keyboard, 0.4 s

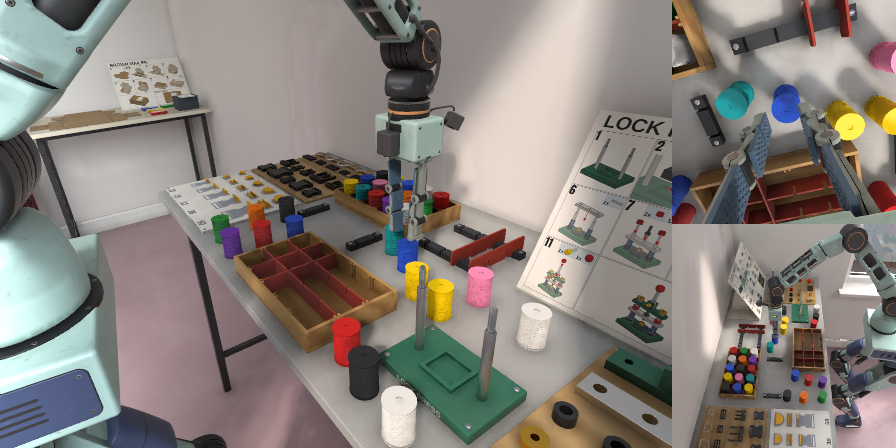R 103 314 644, -1 100 -1, 55 0 -83, 34. Base. Camera 1184, -2 43 90, 100 5 0

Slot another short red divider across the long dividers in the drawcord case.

> d85 f3 w17
